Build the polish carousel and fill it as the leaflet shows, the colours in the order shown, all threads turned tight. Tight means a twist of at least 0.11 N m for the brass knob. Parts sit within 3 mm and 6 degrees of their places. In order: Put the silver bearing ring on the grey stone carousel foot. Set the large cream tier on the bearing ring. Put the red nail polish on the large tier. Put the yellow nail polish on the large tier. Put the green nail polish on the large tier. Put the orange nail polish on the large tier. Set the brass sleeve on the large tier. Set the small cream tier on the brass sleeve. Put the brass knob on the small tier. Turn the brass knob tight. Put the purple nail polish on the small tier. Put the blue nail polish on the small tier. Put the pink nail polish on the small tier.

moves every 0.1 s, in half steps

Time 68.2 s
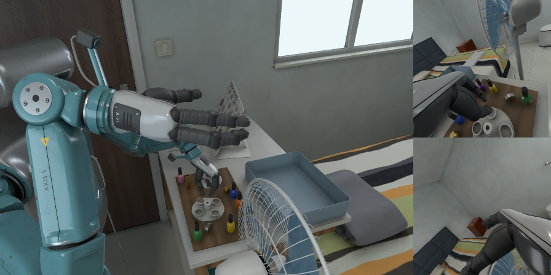C530 R502543340585518550550506414096t515488623i521606624m504606625e448600307 L493673444492597477406500534005t515467624i516440625m507456574e420653503

L505518458500518500500i499486500
L505522454500518500500
L505524452500520500500
L505524452500520498500
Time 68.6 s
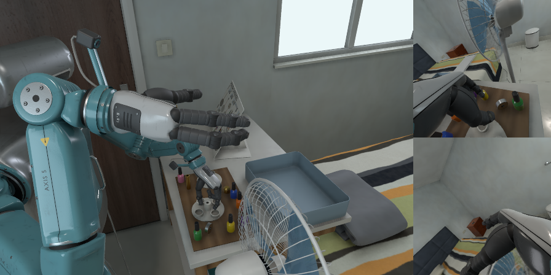C530 R502543340585518550550506414096t515488623i521606624m504606625e448600307 L494678433488597479412500548024t515480624i515426626m507456574e423653498

L505522452500520498500
L503528456500518500500
L505536466500516500500
L502546478
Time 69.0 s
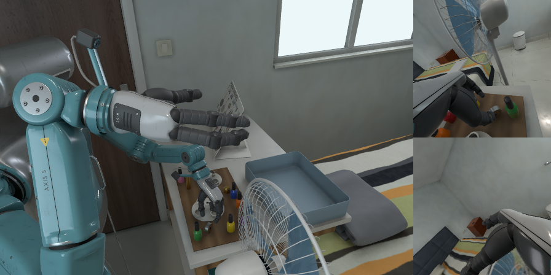C530 R502543339585518550550506414096t515488623i521606624m504606625e448600307 L495684425486597481419500559025t515481624i515426626m507456574e427653492

L500550490
L502544496
L508530496
L512516494
